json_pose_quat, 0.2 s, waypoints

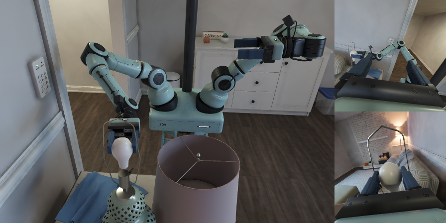R 572 -189 1069, 99 15 0, 15 -99 1, 58. L 301 155 1287, -4 -100 -7, -100 4 6, 94. Camera 1123 -27 1511, -86 -5 -50, -7 100 1
{"right": {"position": [0.572, -0.189, 1.069], "rotation": [0.050, -0.707, -0.056, -0.704], "gripper": 0.058}, "left": {"position": [0.301, 0.155, 1.287], "rotation": [0.507, 0.522, -0.512, 0.457], "gripper": 0.094}}

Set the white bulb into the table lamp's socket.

{"right": {"position": [0.588, -0.189, 1.066], "rotation": [0.050, -0.707, -0.056, -0.703], "gripper": 0.053}}
